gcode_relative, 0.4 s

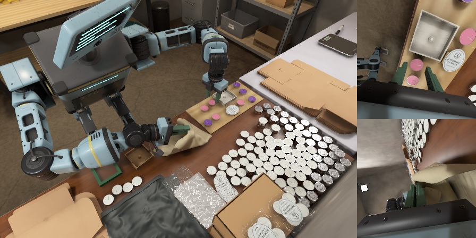R 569 176 107, 29 92 -25, -8 -24 -97, 3. L 459 422 49, -1 0 -100, 99 13 -1, 46. Base. Camera 988 -159 789, -53 38 -76, 60 80 -2

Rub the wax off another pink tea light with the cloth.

T1 G91 G1 X0.0 Y0.0 Z0.0 A0.0 B0.0 C0.0 S4.0
T2 G91 G1 X-0.3 Y1.5 Z-3.8
